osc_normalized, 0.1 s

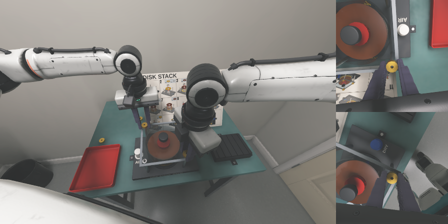R 329 2 1002, 0 0 -100, -77 -63 0, 23. L 408 189 999, 0 0 -100, -44 90 0, 25. Base. Head 15 45. Camera 149 20 1366, 69 18 -71, 25 -97 0

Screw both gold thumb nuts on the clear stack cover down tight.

[0.000, 0.000, 0.000, 0.000, 0.000, -0.106, 0.45, 0.000, 0.000, 0.000, -0.002, 0.006, -0.105, 0.38, 0.000, 0.000, 0.000, 0.000, 0.000]
